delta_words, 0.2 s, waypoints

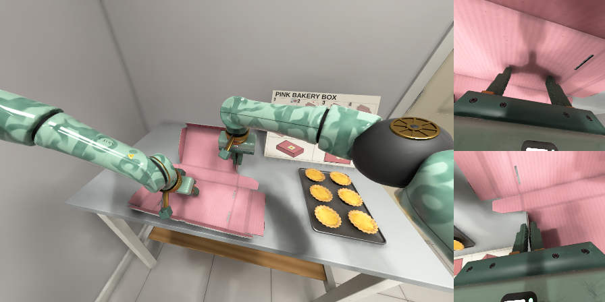R 38 358 412, 6 98 21, -97 1 22, 8. L -146 439 346, 10 89 45, -98 0 22, 70. Base. Head 12 37. Camera 457, 0 61 80, 100 0 0

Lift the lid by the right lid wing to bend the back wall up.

R left 1 up 1 away 6 tipnear 3 tipleft 1 open 27 L left 1 down 12 away 1 tipnear 1
